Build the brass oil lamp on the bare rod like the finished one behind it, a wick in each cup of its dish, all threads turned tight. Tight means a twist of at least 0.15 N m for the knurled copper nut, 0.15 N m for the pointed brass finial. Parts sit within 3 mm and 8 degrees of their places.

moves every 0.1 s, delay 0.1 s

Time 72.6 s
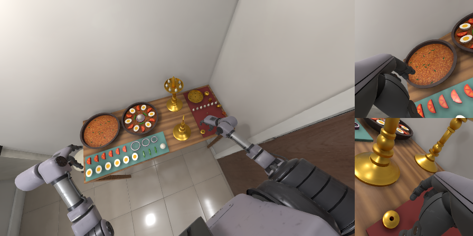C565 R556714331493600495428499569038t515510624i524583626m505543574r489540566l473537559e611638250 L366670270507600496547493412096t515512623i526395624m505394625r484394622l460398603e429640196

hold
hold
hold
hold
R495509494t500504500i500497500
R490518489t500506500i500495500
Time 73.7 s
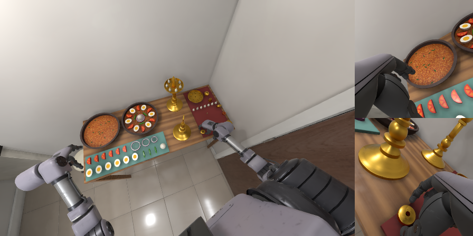C565 R552724327493600495428499569029t515516624i523576626m505543574r489540566l473537559e604643247 L366670270506600496547493412096t515512623i526395624m505394625r484394622l460398603e429640196

Rt500501500i500499500m500501500r500499500l500500501
Ri500502500r500500501l500500501
Rm500500501r500500501l500500501
Rt500500501i500499500
R500501499t500504500i500496500
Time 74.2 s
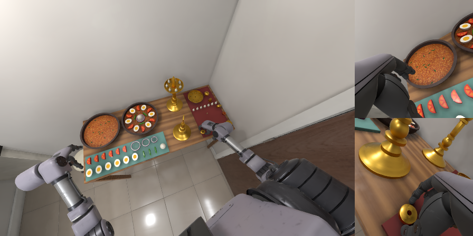C565 R552725327494600494428499570027t515517624i523575625m505544574r489540566l473537560e603643247 L366670270507600496547493412096t515512623i526395624m505394625r484394622l460398603e429640196

Rt500505500
R500501499t500505500i500496500
R500500500i500496500
Rt500504500i500496500
Rt500504500i500496500
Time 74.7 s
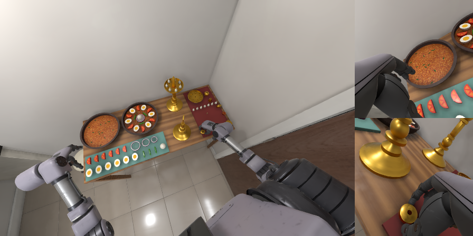C565 R552725327494600494428499570020t515521624i522569625m505544574r489540566l473537560e603643247 L366670270507600496547493412096t515512623i526395624m505394625r484394622l460398603e429640196

Rt500505500i500498500
R500501500t500505499i500496499l500500499
Rt501513497i499488496m500500497r500500498l500500498
Rt501521494i498480493r500500497l500500497
Rt502523494i498479493m500500497
Ri498479493m500500497r500500497l500500497
Rm500500497r500500497
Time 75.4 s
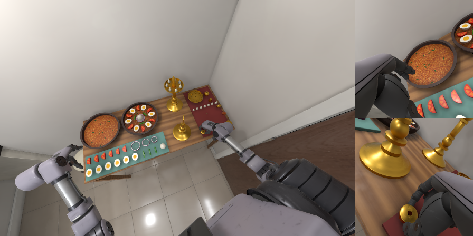C565 R552725327493600494428499570016t514523624i522566625m505544571r489540563l473537557e603643247 L366670270507600496547493412096t515512623i526395624m505394625r484394622l460398603e429640196

Rm500500497l500500498
R500500500m500500497r500500497l500500498
R500499500
R500496500t504523494m500500497r500501497l500501498
R500486500
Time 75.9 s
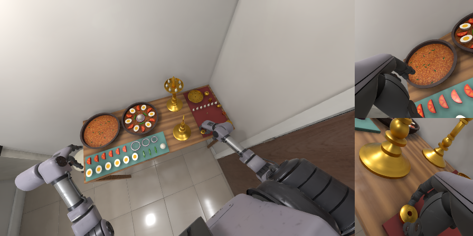C565 R552724327493600494428499570016t513523624i522566625m505544567r489540559l473538554e604643246 L366670270507600496547493412096t515512623i526395624m505394625r484394622l460398603e429640196

R499475501t505522494i498479492m500500497r500501498l500501498
R493463502
R485451504
R478446505t505522494m500501499r500501499l500501499
R474444506
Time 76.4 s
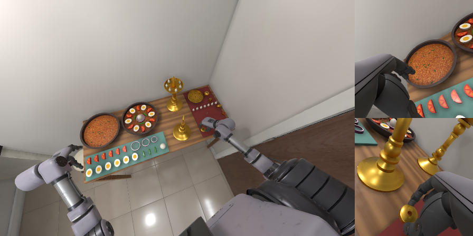C565 R548706328493600495428499570016t513524624i522566625m505544563r488541557l473539552e610639248 L366670270507600496547493412096t515512623i526395624m505394625r484394622l460398603e429640196

R471445506
R469446507
R469448508
R469447508
R468446509
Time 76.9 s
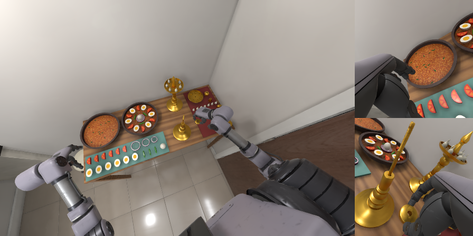C565 R534679331493600495428499570017t514524624i522566625m505545563r488542556l472540551e605641254 L366670270506600496547493412096t515512623i526395624m505394625r484394622l460398603e429640196

R469448509500499500500
R472453507
R477460506
R485473504
R492485503
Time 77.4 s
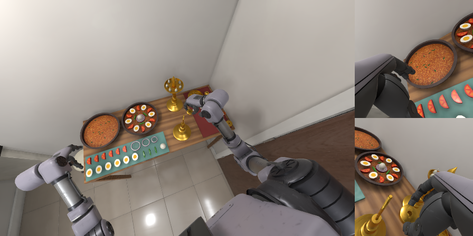C565 R517651336493600495428498569017t514524624i522566625m505545563r488542556l472540551e578647268 L366670270506600496547493412096t515512623i526395624m505394625r484394622l460398603e429640196

R497494501
Rt506522494r500501500l500501500
R500500500
hold
R499500499
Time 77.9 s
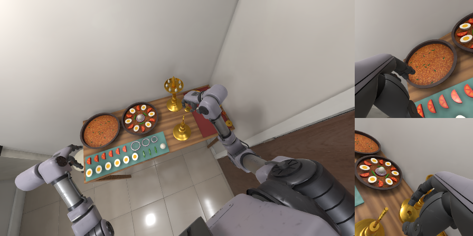C565 R516648336493600495428499569017t516523624i522566625m505545563r488543556l472540551e576647269 L366670270507600496547493412096t515512623i526395624m505394625r484394622l460398603e429640196

R494500491
R488500482
R486501480
R489501484
R494501492
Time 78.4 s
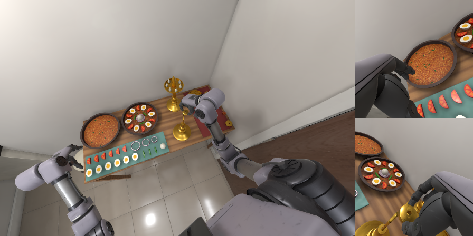C565 R512649330493600495428498569017t516523624i522566625m505545563r488543556l472540551e565650262 L366670270506600496547493412096t515512623i526395624m505394625r484394622l460398603e429640196

R498502497
R500505500t502523493
R500507500
R500505500
hold
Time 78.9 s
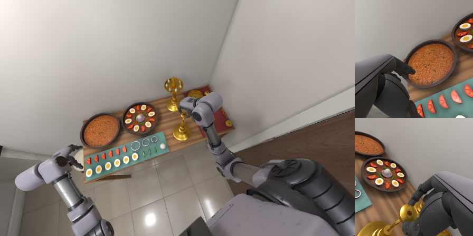C565 R510651328493600495428499569017t514524624i522566625m505545563r488543556l472540551e561651257 L366670270507600496547493412096t515512623i526395624m505394625r484394622l460398603e429640196

Rt505522494
hold
R500501500
R500509500
R499518500
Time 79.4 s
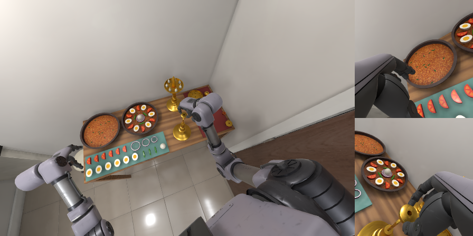C565 R511651328493600495428499569017t515524624i522566625m505545563r488543556l472540551e561651257 L366670270507600496547493412096t515512623i526395624m505394625r484394622l460398603e429640196

R500523500
R500523500
R500519500
R500514500
R500507500
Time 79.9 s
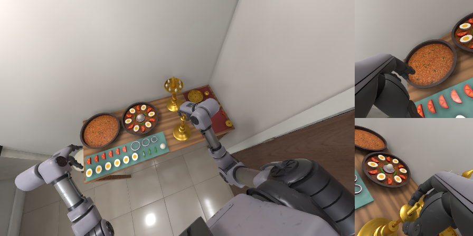C565 R510663328493600495428499569017t515524624i522566625m505545563r488543556l472540551e564652251 L366670270507600496547493412096t515512623i526395624m505394625r484394622l460398603e429640196

hold
hold
hold
hold
R500510502494500504500
R501522503489500508500
